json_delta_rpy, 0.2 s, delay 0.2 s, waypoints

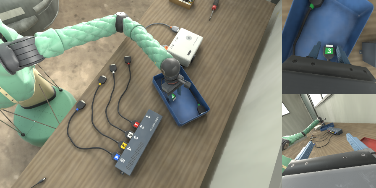R 687 -34 248, -7 100 -7, 99 6 -12, 110. L 529 840 38, 36 10 -93, 25 -97 0, 51. Camera 821 482 1014, -36 19 -92, 43 90 2

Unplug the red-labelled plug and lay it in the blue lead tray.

{"right": {"position": {"x": 0.1, "y": 0.1, "z": -0.1}, "rotation": {"roll": 0.1, "pitch": -0.1, "yaw": 0.0}}, "left": {"position": {"x": 0.0, "y": 0.0, "z": 10.0}, "rotation": {"roll": 0.1, "pitch": -0.1, "yaw": -0.6}, "grip": 0.51}}
